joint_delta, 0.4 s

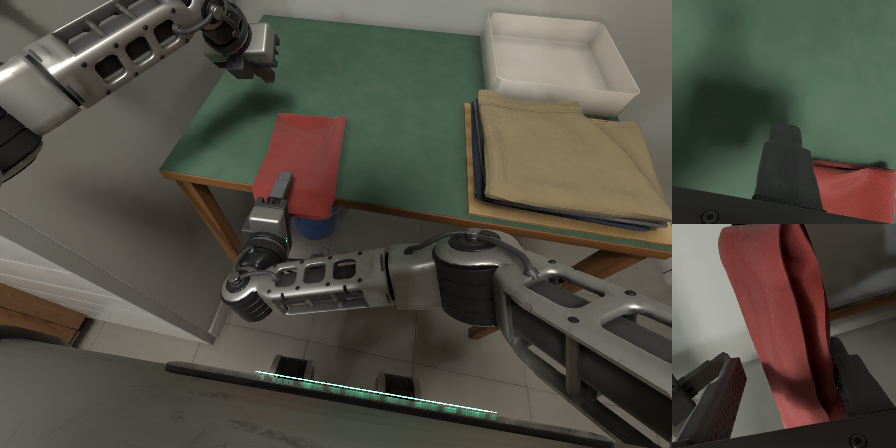R joints 47 -16 -111 69 -26 -95 -160, 429 150 774, 98 1 -17, -17 1 -98, 61. L joints 65 39 -61 77 -123 65 -147, 638 225 866, 54 -14 -83, -6 -99 14, 0. Torso joints 355. Base. Head 9 58. Camera 108 10 1213, 52 8 -85, 15 -99 0

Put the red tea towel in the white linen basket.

R497500497521497479493491 L500500500500500500500503 B500500500
